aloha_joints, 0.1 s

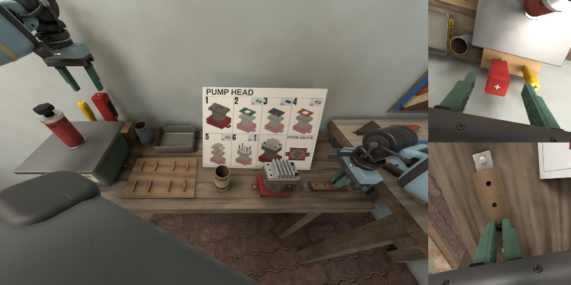R joints 105 36 -85 76 -100 84 -73, 600 -248 819, 1 1 -100, 92 40 1, 10. L joints 145 76 -101 73 -88 106 -158, 462 615 1051, 1 0 -100, -43 90 0, 68. Torso joints 394. Base. Head 24 47. Camera 191 32 1297, 62 28 -73, 41 -91 0
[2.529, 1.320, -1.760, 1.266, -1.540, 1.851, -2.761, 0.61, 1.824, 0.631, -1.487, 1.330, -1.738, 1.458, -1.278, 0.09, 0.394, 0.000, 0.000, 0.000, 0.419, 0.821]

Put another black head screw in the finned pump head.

[2.529, 1.321, -1.760, 1.267, -1.540, 1.852, -2.761, 0.61, 1.845, 0.637, -1.478, 1.347, -1.727, 1.484, -1.270, 0.00, 0.394, 0.000, 0.000, 0.000, 0.418, 0.820]
